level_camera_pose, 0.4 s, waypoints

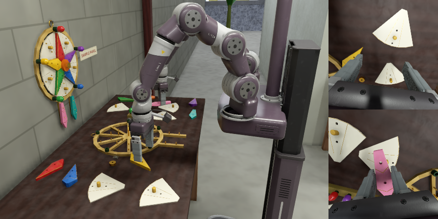R -25 543 1466, 0 100 1, 31 1 -95, 37. L -83 495 839, 0 100 0, -33 0 -94, 94. Base. Camera 642, -1 37 93, 100 2 0
R494636617500600501531501405037 L479624460500600500467500406094 B500500500

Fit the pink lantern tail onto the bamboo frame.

R498636589500600500591500458033
